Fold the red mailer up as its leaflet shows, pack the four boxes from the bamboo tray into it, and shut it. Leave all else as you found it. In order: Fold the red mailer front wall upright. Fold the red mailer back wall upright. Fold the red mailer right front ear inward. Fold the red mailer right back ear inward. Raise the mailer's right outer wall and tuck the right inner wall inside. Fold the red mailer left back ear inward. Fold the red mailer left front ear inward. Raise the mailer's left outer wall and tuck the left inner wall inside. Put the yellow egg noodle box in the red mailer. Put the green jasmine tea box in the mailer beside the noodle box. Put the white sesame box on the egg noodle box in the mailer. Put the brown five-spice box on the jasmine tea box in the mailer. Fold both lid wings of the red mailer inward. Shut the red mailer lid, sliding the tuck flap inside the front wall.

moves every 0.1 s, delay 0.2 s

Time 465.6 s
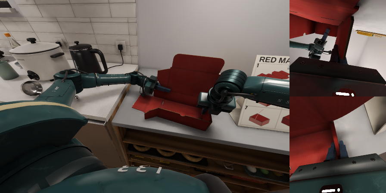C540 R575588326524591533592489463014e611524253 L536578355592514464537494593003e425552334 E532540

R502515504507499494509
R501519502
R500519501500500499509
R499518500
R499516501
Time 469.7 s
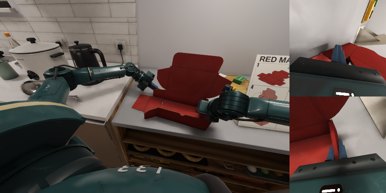C540 R575592328522581554593499463009e615526249 L524589364581556482554417487000e418548331 E532540

L511500468499486503500
R502506501502502500500 L519500473499493506500
L524501480498499509500
R501506501 L527502487498501511500
L526501495498499511500
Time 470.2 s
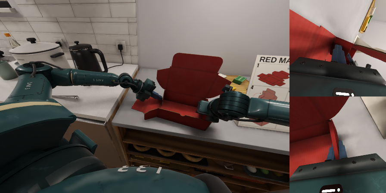C540 R575592328522581555593500463009e615526249 L527589348580560507560420505000e413540328 E532540

L523501500499497509500
L517501503499497507500
L511501504499498504500
L506500503500499502500
L493500501501502499500
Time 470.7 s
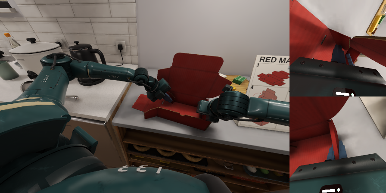C540 R575592328522581554593500463009e615526249 L537589346569572508571430508000e425537334 E532540

L474499499501509496500
L459497498501515501500
L456492497502522513500
L462481488502524520500
L470467473502519520500
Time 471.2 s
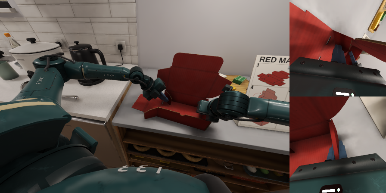C540 R576592328522581554593499463009e615526249 L529589346569572501572431500000e418538331 E532540

L477466457503514518500e503478499
L485481445504511517500e509478502
L491502443504508516500e515483506
L495521450504506513500e520491509
L498533466502504509500e519498509
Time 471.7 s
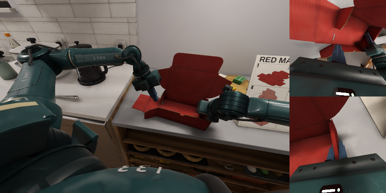C540 R575592328522581554593500463009e615526249 L514576327538592488587460471000e419528330 E532540

L499540484501503505500
L496534502499499499500
L488518517497493494500
L484503527497489490500
L489498533497490488500
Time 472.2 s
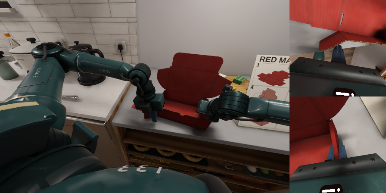C540 R575592328522581554593500463009e615526249 L512591315528596490589470466000e423530333 E532540

L500498535497494487500
L511498534496501487500
L521497528497506488500
L529498520498507491500
L533499510499507495500e529498518
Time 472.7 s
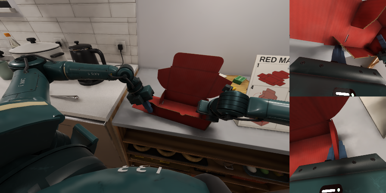C540 R576592328523581554592500462009e615526249 L510591331548587487584450479000e409536325 E532540

L534499499500507498500e533494518
L532499491500506499500
L524501486
L517501485
L510501486
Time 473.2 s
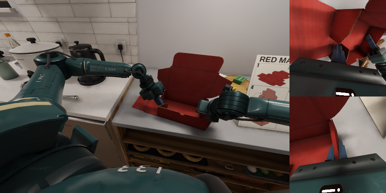C540 R575592328522581554593500462009e615526249 L526590334553582479576442470000e423535333 E532540

L505500490
L503500495
L497500504
L486500517
L474498527499500499500
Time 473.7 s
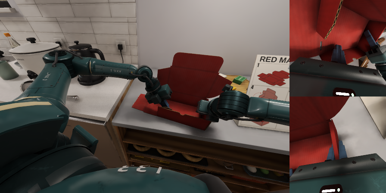C540 R575592328522581554593500463009e615526249 L531591329554582479576442469000e427535335 E532540

L463495530499499497500
L455493530499495496500
L451495529499490496500
L451498528499486496500
L451500528499484496500
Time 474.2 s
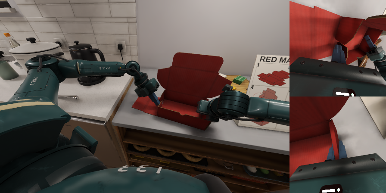C540 R575592328522581554593500463009e615526249 L516588341557579479574439472000e414538328 E532540

L454500527499484497500
L459501524499485498500
L471501517499489498500
L485501509
hold
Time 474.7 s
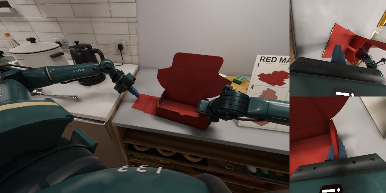C540 R575592328522581554593500463009e615526249 L492588354566575494575434493000e396540312 E532540

hold
hold
hold
hold
L501501501
hold
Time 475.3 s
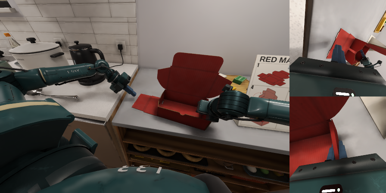C540 R575592328522581554593500463009e615526249 L488588356567574497574433497000e394541309 E532540

hold
L501500500
hold
R501506500502500500500
R501505500504500503500
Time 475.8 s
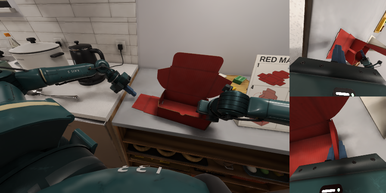C540 R575592328522581554593500463009e615526249 L488588356567574497574433497000e394541310 E532540

R501505500505500507500
R501505500506500510500
R501505500506500510500 L501500500
R501505500505500507500 L508500498500501498500
R500505500504501504500 L516499495500502496500
